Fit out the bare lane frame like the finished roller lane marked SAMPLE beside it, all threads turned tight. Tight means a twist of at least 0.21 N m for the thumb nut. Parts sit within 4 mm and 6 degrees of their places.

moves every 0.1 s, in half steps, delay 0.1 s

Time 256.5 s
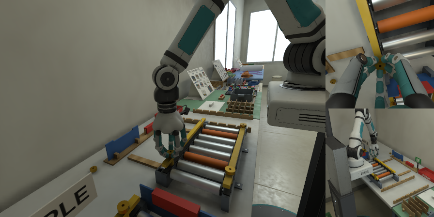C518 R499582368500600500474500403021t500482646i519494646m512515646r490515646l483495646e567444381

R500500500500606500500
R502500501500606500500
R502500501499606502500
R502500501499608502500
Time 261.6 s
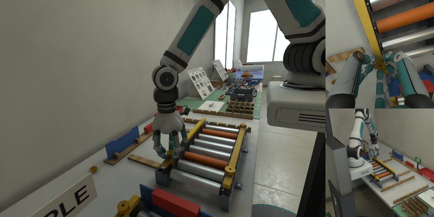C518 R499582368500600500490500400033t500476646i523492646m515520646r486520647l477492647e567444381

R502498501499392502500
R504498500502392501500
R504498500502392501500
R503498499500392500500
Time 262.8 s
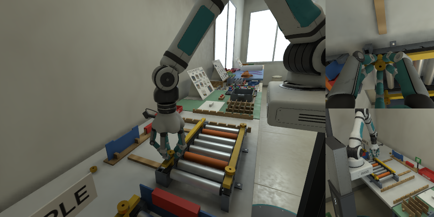C518 R499582368500600500600500493033t500476646i523492646m515520646r486520647l477492647e567444380

R502498501500504500500t500505500i495502500m497496500r503495500
R502498501500508500500t500506500i495502500m496495500r504495500l505502500
R502498501500530500500t500506500i495501500m498497500r501499499l505502500
R502498501500568500500t500500499i500500499m499499500l505502500
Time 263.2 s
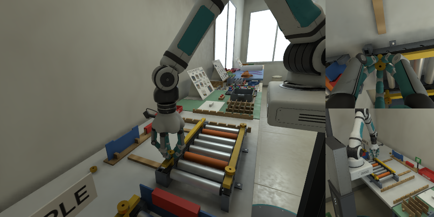C518 R499582368500600500599500488025t500481647i519494647m513517648r488517648l482494647e567444380

R502500501500598500500t500505497i493503496m494493495r505491495l506501496
R504500502500608500500t500509494i487505492m489488491r510485492l513502492
R504498502499608502500t500514493i481508489m486483488r513482489l518504489
R502498501499608502500l518504489
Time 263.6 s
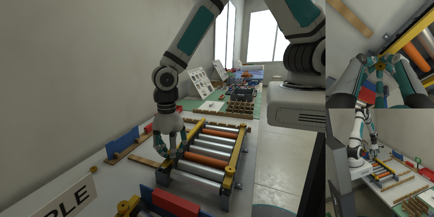C518 R499582368500600500569500427022t500482646i518493646m512516647r488515647l483495646e566444381

R502498501500610500500i482509489m487485489r512485489
R502498501500610500500
R502498501500610500500l518503490
R503498499500610500500i483510490m486485489r512485490
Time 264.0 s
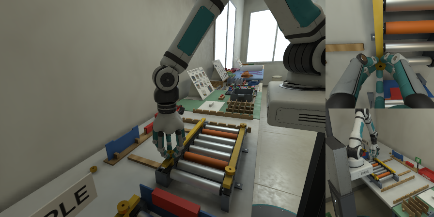C518 R499582368500600500495500400021t500483646i517493646m512515647r489515647l484495646e567444381

R503498499500610500500
R503498499500608500500
R503498499500608500500
R501498498500610500500
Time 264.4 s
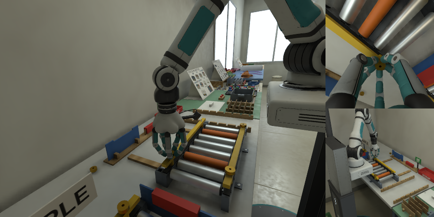C518 R499582368500600500425500434021t500482646i517493646m512515647r488515647l483495646e567444381

R501498498500610500500i483511489r513486490l518502489
R501498498499610502500
R501498498499610502500
R501498498500610500500
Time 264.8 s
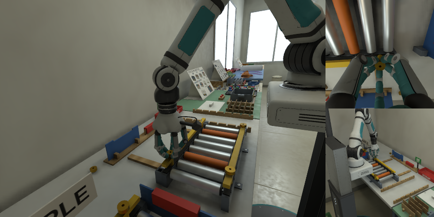C518 R499582368500600500400500508021t500482647i517493646m512515647r488515647l483494646e567444380

R500498500500608500500
R500498500499608502500
R500498500499610502500
R500498500500610500500
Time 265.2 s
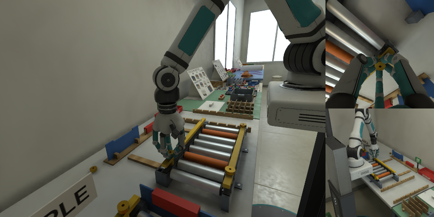C518 R499583368500600500436500577021t500482646i517493646m511515647r488515647l483494646e567444380

R500498500500610500500
R500498500500610500500i484511489m488485489r515487490l519502489
R500498500499608502500
R500498500499608502500
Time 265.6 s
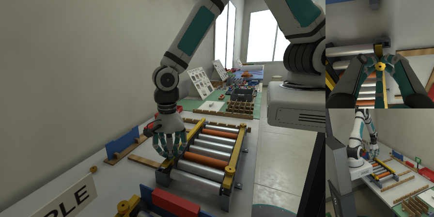C518 R499583368501600500512500599021t500483646i517494646m511516647r488515647l483494646e566444380

R499498502500610500500
R499498502500610500500
R499498502500606500500
R502498501500574500500
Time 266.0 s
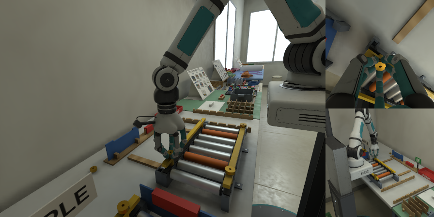C518 R499583368500600500579500561021t500483646i517494646m511516647r488515647l483495646e566444380

R502498501
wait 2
Rt500507496i490507494m493490494r510492494l511501494
Rt500501499i498501499m499498499r502498499l502500499
Rt500499500i501500500m500501500r500501500l499500500
R502496501500498500500
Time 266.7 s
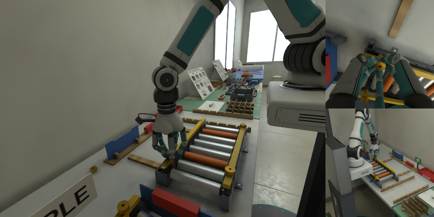C518 R499583368501600500591500541023t500482646i518494646m512517647r488516647l483495646e566444380

R502496501500488500500t500499500i501500500m500500499r500501500l500499500
R504498502499474502500m500500499l500499500
R504498502499442502500t500496499i503499499m502502499r498503499l496498499
R504496502500410500500t500494500i505499500m504504500r498504499l494498500
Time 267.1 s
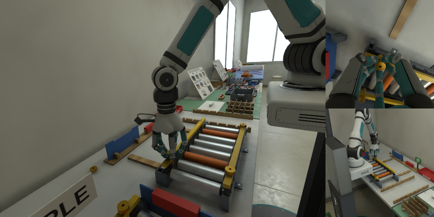C518 R499582368500600499587500550027t500481647i519494647m513518647r486517648l481494647e567444381

R502496501500394500500i504499500m503503500l495499500
R504498500499392502500m501501500r500502499
R504498502499392502500r501500500
R504498502500392500500m499499500
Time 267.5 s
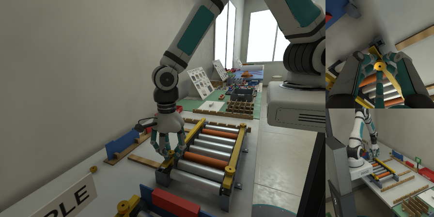C518 R499582368500600500533500594035t500475647i523493646m515521647r485521647l476492647e567444381

R502498501500392500500
R502498501500392500500
R504498502499392502500
R504498502499392502500
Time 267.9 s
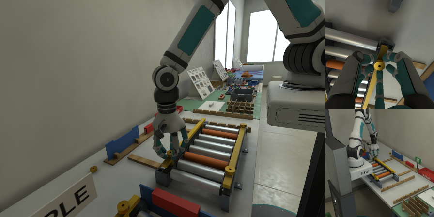C518 R499582368500600500456500590034t500475647i524492646m515520647r485520647l476492647e567444381

R504498502500392500500
R502498501500392500500
R502498501500392500500
R501498503500392500500
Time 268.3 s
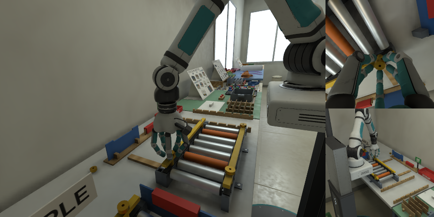C518 R499582368500600500405500531034t500475647i524492646m515520647r485520647l476492647e567444381

R501498503500392500500
R502498501499392502500
R502498501499392502500
R502498501500392500500
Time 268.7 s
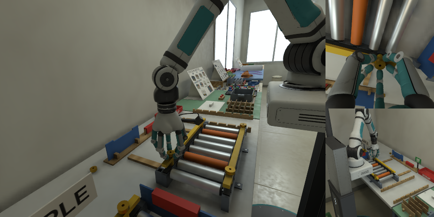C518 R499582368500600500411500454034t500475647i524492646m515520647r485520647l476492647e567444381

R502498501500392500500
R503498499500392500500
R503498499499392502500
R502498501499392502500
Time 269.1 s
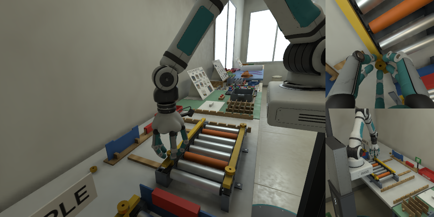C518 R499582368501600500470500404034t500475647i524492646m515520647r485520647l476492647e567444381

R502498501502392501500
R502498501502392501500
R503498499500392500500
R503498499499392502500
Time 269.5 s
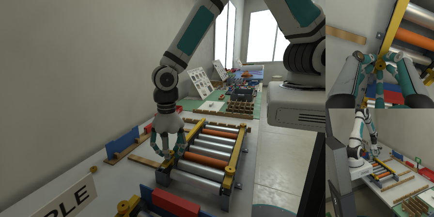C518 R499582368500600500548500412034t500475647i524492646m515520647r485520647l476492647e566444380

R503498499499392502500
R504498500500392500500
R504498502500412500500
R502498501500454500500
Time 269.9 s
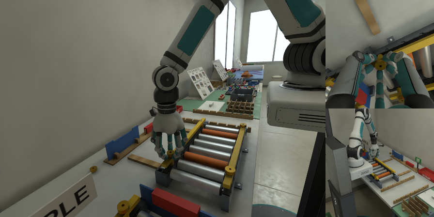C518 R499582368500600500596500472034t500475647i524492646m515520647r485520647l476492647e567444380

hold
hold
hold
R504498502t500503500i497501500m498497500r502497500l503501500
Rt500505500i496501500m497496500r503495500l505501500
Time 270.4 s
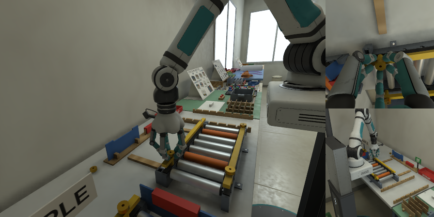C518 R499582368500600500600500492034t500475647i524492646m515520647r485520647l476492647e566444380

R504498502499506502500t500505500i496501500m497496500r503495500
R504498502500518500500t500505500i495501500m497495500r504495499l505501500
R502498501500552500500t500505500i495501500m500500499r501499499l505502500
R502498501500588500500t500500499i495502500l505502500
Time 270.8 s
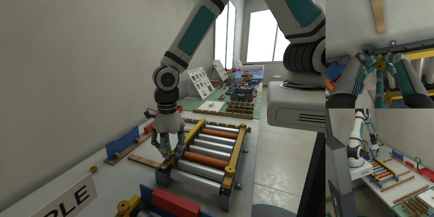C518 R499582368500600500599500486025t500480647i520494647m513517647r488516648l481493647e567444381

R502500501500606500500t500503498i497501498m496495497r503495497l503501498
R504500502500608500500t500508496i490504494m491489494r507488494l509502494
R504500502500608500500t500513494i484506490m489485491r511482490l515504490
R502498501500610500500t500514493i483508489m488484490r511481488l518505489
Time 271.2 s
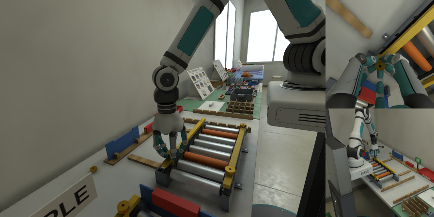C518 R499583368500600500567500426023t500481646i518493647m512516646r489517647l482495647e567444381

R502498501500610500500t500513493r511482489
R502498501500610500500r510482489l517504490
R502498501500608500500
R502498501500608500500r509482489
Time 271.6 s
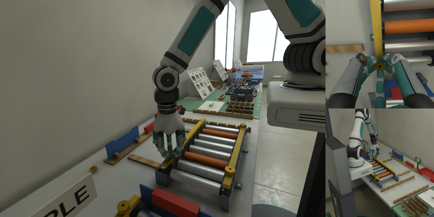C518 R499583368500600500493500400022t500481646i517493646m511515646r490516647l483495646e567444381

R502498501500610500500
R502498501500610500500
R502498501500610500500
R502498501500610500500
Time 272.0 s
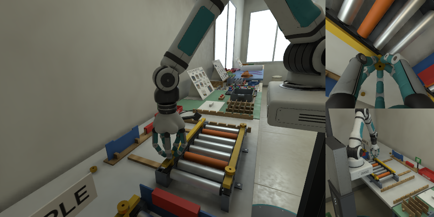C518 R499583368500600500423500436021t500481646i517493646m511515646r489516647l483495646e567444381

R504498502500608500500
R504498502500608500500i484510490r509481489l517504490
R502498501500610500500
R502498501500610500500
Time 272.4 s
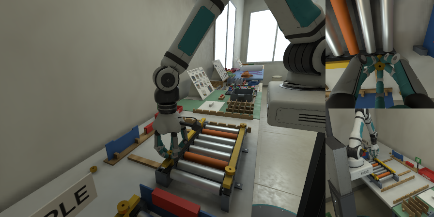C518 R499583368500600500401500510021t500481646i517493646m511515646r489516647l483494646e567444381

R502498501500610500500
R502498501500610500500
R502498501500608500500
R503498499500608500500
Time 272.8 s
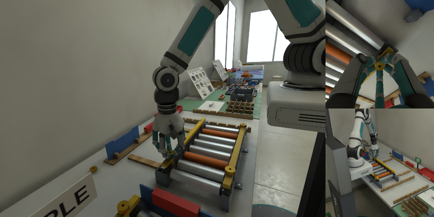C518 R499583368500600500439500579021t500481647i517494646m510515646r489515647l483494646e566444380

R503498499500610500500m491484491
R502498501499610502500
R502498501499610502500
R502498501500610500500
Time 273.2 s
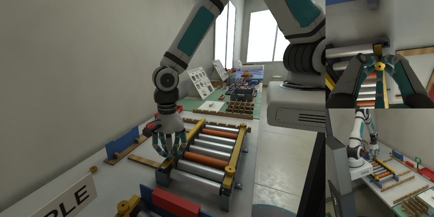C518 R499583368500600500514500599022t500481646i517494646m510516646r488515647l483494646e566444380

R502498501500608500500
R503498499500608500500i484507490m492483490r510482489
R503498499500590500500
R502498501500548500500
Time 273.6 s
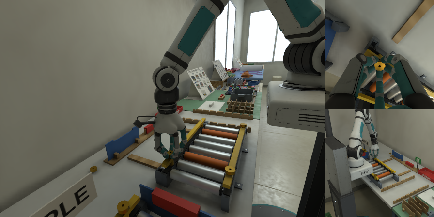C518 R499583368500600500581500559022t500481646i517494646m510515647r488515647l483494646e566444380

hold
hold
Rt500511495i487507493m493486492r508485492l514504493
Rt500504498i495503497m497495497r503494497l505502497
Rt500499500i501500500m501500500r500501500l499500500
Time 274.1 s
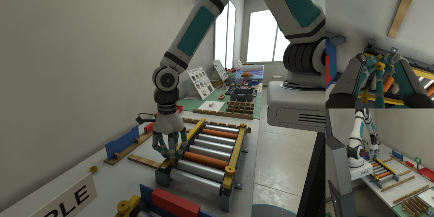C518 R499583368500600500591500541022t500481647i517493646m511515647r488516647l482494646e566444380

R503498499499496502500
R503498499499488502500t500499500m501500500r499500500
R503498499500474500500i500500499m500500499r499500500l500499500
R502496501500442500500t500498499i502499499m501501499r498501499l498499499
R502496501500410500500t500496499i504498499m503503499r497504499l495499499
